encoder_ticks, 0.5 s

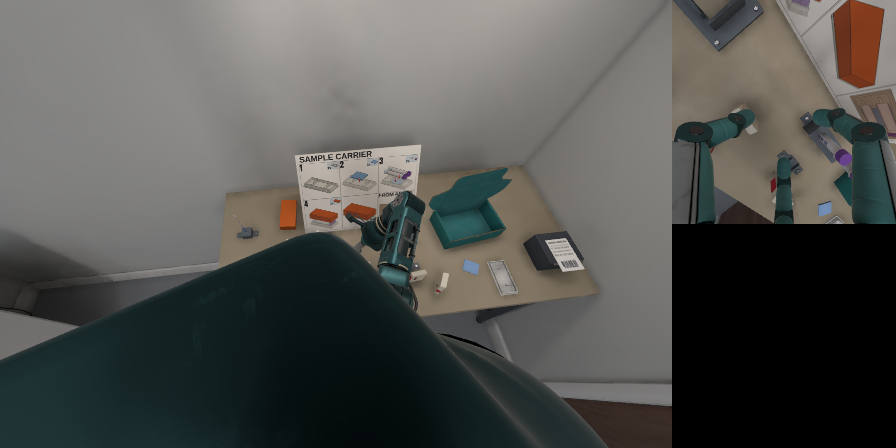R joints -46 25 67 32 -110 45, 334 357 894, 8 19 -98, 99 5 9, 77, tips 0 -47 152, 41 23 153, -41 23 153. Torso joints 812. Base. Head 64 60. Camera 59 61 1690, 22 45 -87, 90 -44 0
1524,2336,2807,2407,792,2561,77,0,-47,152,41,23,153,-41,23,153,812,0,0,2048,2777,2731

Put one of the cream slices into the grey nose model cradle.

1487,2291,2825,2402,799,2594,78,0,-47,152,41,24,153,-41,23,153,812,0,0,2048,2776,2731
